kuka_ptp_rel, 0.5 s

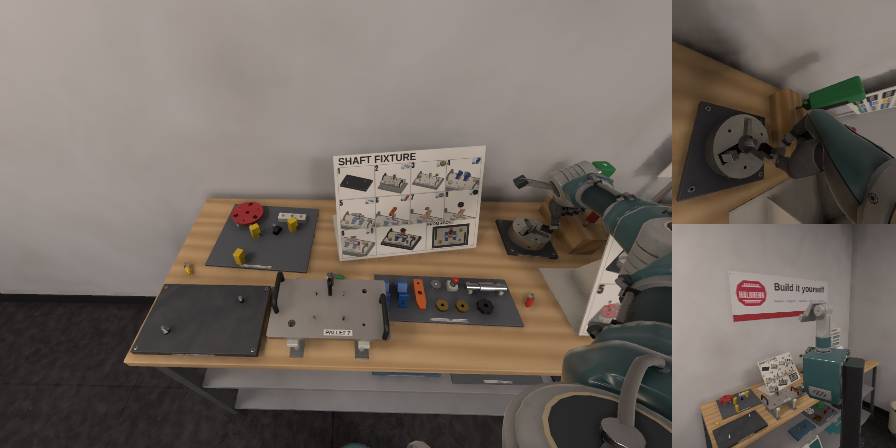R joints 59 74 -79 41 60 -48 38, 411 -797 99, -26 -16 -95, 52 -85 -1, 1, tips 15 35 125, 16 57 126, 7 45 63, -10 43 56, -22 42 51. Torso joints 826. Base. Head -20 47. Camera 128 -35 667, 64 -23 -73, -34 -94 0

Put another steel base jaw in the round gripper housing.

PTP_REL {A1 -0.86, A2 -0.79, A3 -0.02, A4 -1.13, A5 0.32, A6 0.92, A7 0.09}
GRIP(0.0)
